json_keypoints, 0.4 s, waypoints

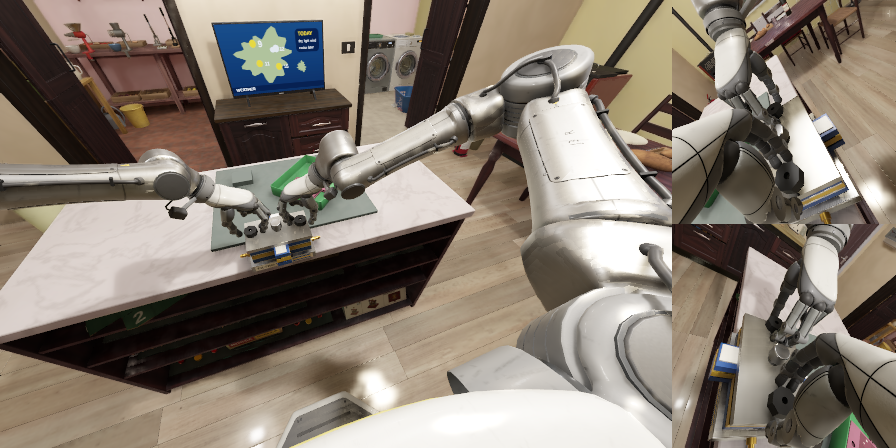R 591 -75 112, 1 -1 -100, 46 89 -1, 43, tips 14 22 134, 26 81 136, 7 81 135, -11 44 71. L 597 63 112, 0 0 -100, -12 99 0, 43, tips 14 -21 134, 26 -80 135, 7 -81 135, -11 -44 71. Base. Head -19 46. Camera 133 -25 561, 66 -22 -72, -32 -95 0
{"right": {"points": [590.2, -73.0, 232.4, 576.3, -102.5, 112.7, 605.3, -46.7, 112.1], "thumb": [13.8, 21.6, 134.1], "index": [26.0, 80.7, 135.8], "middle": [7.1, 80.8, 135.3], "ring": [-10.7, 43.7, 71.0]}, "left": {"points": [597.2, 62.6, 232.2, 593.3, 94.3, 112.3, 600.7, 31.5, 112.1], "thumb": [13.7, -21.0, 133.9], "index": [25.8, -80.3, 135.3], "middle": [6.8, -80.5, 135.3], "ring": [-10.7, -43.5, 71.0]}, "base": [0.0, 0.0, 0.000], "head": [-0.325, 0.798]}

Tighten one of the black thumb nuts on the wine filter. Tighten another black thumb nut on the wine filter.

{"right": {"points": [592.1, -73.6, 234.1, 594.7, -106.6, 114.6, 592.3, -44.0, 113.6], "thumb": [13.8, 21.6, 134.7], "index": [26.2, 80.1, 135.8], "middle": [7.1, 81.1, 135.4], "ring": [-10.6, 43.2, 70.3]}, "left": {"points": [595.6, 63.7, 232.6, 576.2, 88.6, 112.6, 613.8, 37.7, 112.7], "thumb": [13.9, -20.9, 133.9], "index": [25.8, -80.3, 135.2], "middle": [6.8, -81.5, 135.4], "ring": [-10.7, -43.5, 71.1]}, "base": [0.0, 0.0, 0.001], "head": [-0.324, 0.798]}
